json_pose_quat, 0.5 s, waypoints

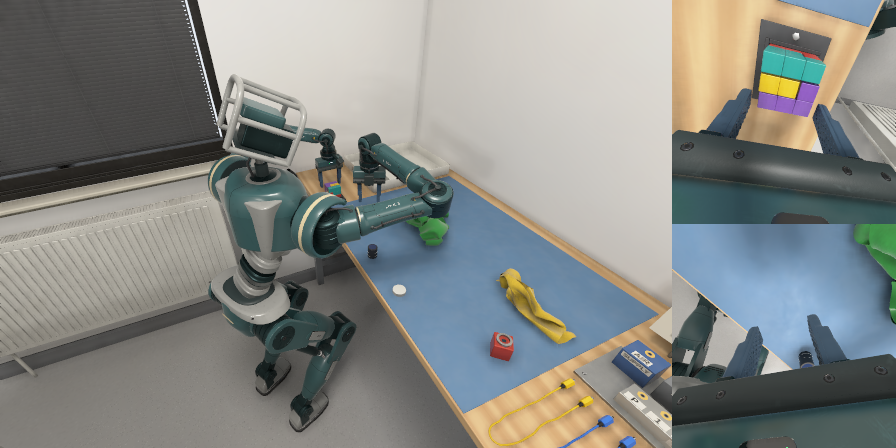R 368 -134 144, 1 0 -100, 57 -82 0, 53. L 475 162 64, 0 0 -100, -90 44 0, 73. Base. Camera -459 -746 777, 59 56 -59, 66 -75 -5
{"right": {"position": [0.368, -0.134, 0.144], "rotation": [0.001, 0.953, 0.301, 0.005], "gripper": 0.053}, "left": {"position": [0.475, 0.162, 0.064], "rotation": [0.000, 0.527, -0.850, 0.001], "gripper": 0.073}, "base": [0.000, 0.000, 0.000]}

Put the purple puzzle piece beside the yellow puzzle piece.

{"left": {"position": [0.458, 0.165, 0.148], "rotation": [0.000, 0.531, -0.847, 0.001]}, "base": [-0.001, 0.000, 0.000]}
